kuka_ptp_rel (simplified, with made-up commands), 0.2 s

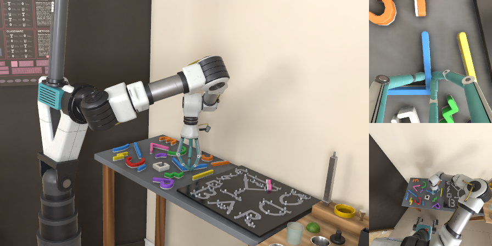R joints -58 147 41 98 -69 55 10, 538 -152 13, 0 0 -100, -79 -61 0, 9, tips 0 -16 199, 10 0 200, 5 5 194. Torso joints 267. Base. Camera -766 -1399 833, 67 66 -32, 71 -70 5

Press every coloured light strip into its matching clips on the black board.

PTP_REL {A1 -0.03, A2 0.02, A3 -0.02, A4 0.04, A5 -0.04, A6 -0.05, A7 0.06}
GRIP(11.4)
